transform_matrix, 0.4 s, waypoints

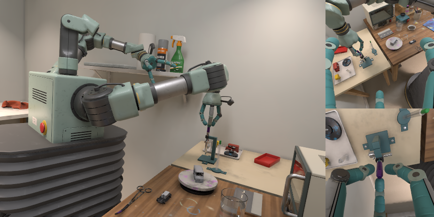R 589 -265 181, 0 0 -100, -90 43 0, 21, tips 0 -19 146, 16 10 146, -16 9 146. L 452 -41 393, -5 -87 -49, -95 -11 29, 142, tips 0 82 147, 71 -41 147, -71 -41 147. Base. Camera -286 -778 370, 72 68 -14, 69 -71 9
right matrix: -0.432 -0.902 -0.001 0.589 -0.902 0.432 0.003 -0.265 -0.002 0.002 -1.000 0.181; gripper: 0.021; thumb: 0.000 -0.019 0.146; index: 0.016 0.010 0.146; middle: -0.016 0.009 0.146
left matrix: 0.304 -0.952 -0.047 0.452 -0.480 -0.110 -0.870 -0.041 0.823 0.287 -0.490 0.393; gripper: 0.142; thumb: 0.000 0.082 0.147; index: 0.071 -0.041 0.147; middle: -0.071 -0.041 0.147
base: 0.000 0.000 0.000

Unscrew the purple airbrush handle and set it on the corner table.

right matrix: -0.432 -0.902 -0.002 0.589 -0.902 0.432 0.003 -0.265 -0.002 0.003 -1.000 0.182; gripper: 0.012; thumb: 0.000 -0.013 0.146; index: 0.011 0.006 0.146; middle: -0.011 0.007 0.146
left matrix: 0.304 -0.951 -0.047 0.452 -0.479 -0.110 -0.871 -0.042 0.823 0.287 -0.489 0.393
